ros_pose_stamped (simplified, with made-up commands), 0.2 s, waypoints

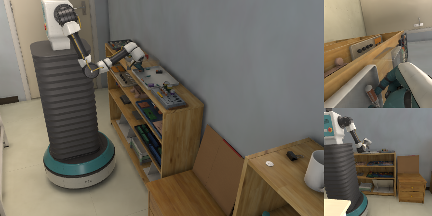R 479 -159 895, 58 19 -79, -31 95 0, 11, tips 15 28 125, 15 65 125, 6 44 74, -10 40 66, -21 39 60. Base. Camera -224 -2002 1723, 37 78 -50, 91 -42 3
pose: {position: {x: 0.4788, y: -0.1591, z: 0.8945}, orientation: {x: -0.148, y: 0.935, z: 0.052, w: 0.319}}
gripper: {position: 0.0113}
thumb: {thumb_x: 0.0146, thumb_y: 0.0282, thumb_z: 0.1246}
index: {index_x: 0.0150, index_y: 0.0653, index_z: 0.1254}
middle: {middle_x: 0.0063, middle_y: 0.0437, middle_z: 0.0744}
ring: {ring_x: -0.0099, ring_y: 0.0402, ring_z: 0.0660}
little: {little_x: -0.0213, little_y: 0.0390, little_z: 0.0597}
base: {forward: 0.0000, left: 0.0000, turn_left: 0.000}

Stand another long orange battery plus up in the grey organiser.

pose: {position: {x: 0.4794, y: -0.1643, z: 0.8860}, orientation: {x: -0.149, y: 0.935, z: 0.051, w: 0.319}}
gripper: {position: 0.0114}
thumb: {thumb_x: 0.0147, thumb_y: 0.0280, thumb_z: 0.1247}
index: {index_x: 0.0148, index_y: 0.0656, index_z: 0.1254}
middle: {middle_x: 0.0063, middle_y: 0.0436, middle_z: 0.0744}
ring: {ring_x: -0.0100, ring_y: 0.0402, ring_z: 0.0655}
little: {little_x: -0.0211, little_y: 0.0390, little_z: 0.0599}
base: {forward: 0.0000, left: -0.0002, turn_left: 0.000}
